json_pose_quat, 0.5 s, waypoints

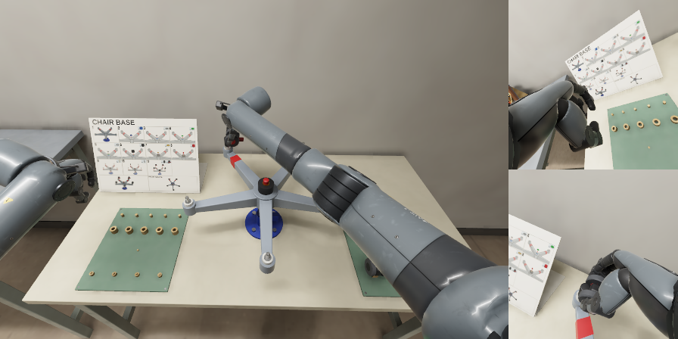R 813 -50 250, 6 34 -94, 99 -15 0, 43, tips 17 16 123, 26 75 125, 6 75 125, -14 43 56. L 603 348 261, 1 0 -100, -98 -17 -1, 10, tips 18 -28 108, 26 -65 109, 6 -43 75, -13 -41 67. Base. Head -10 43. Camera 132 -14 715, 72 -13 -68, -17 -98 0
{"right": {"position": [0.813, -0.050, 0.250], "rotation": [0.114, -0.747, -0.641, -0.135], "gripper": 0.043, "thumb": [0.017, 0.016, 0.123], "index": [0.026, 0.075, 0.125], "middle": [0.006, 0.075, 0.125], "ring": [-0.014, 0.043, 0.056]}, "left": {"position": [0.603, 0.348, 0.261], "rotation": [0.003, -0.766, 0.643, -0.004], "gripper": 0.010, "thumb": [0.018, -0.028, 0.108], "index": [0.026, -0.065, 0.109], "middle": [0.006, -0.043, 0.075], "ring": [-0.013, -0.041, 0.067]}, "base": [0.000, 0.000, 0.000], "head": [-0.175, 0.751]}

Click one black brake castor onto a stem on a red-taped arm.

{"right": {"position": [0.813, -0.050, 0.241], "rotation": [0.113, -0.747, -0.641, -0.135], "gripper": 0.028, "thumb": [0.021, 0.054, 0.112], "index": [0.024, 0.057, 0.121], "middle": [0.006, 0.056, 0.118]}, "left": {"position": [0.602, 0.348, 0.261], "gripper": 0.011, "thumb": [0.018, -0.027, 0.108], "ring": [-0.013, -0.041, 0.066]}}
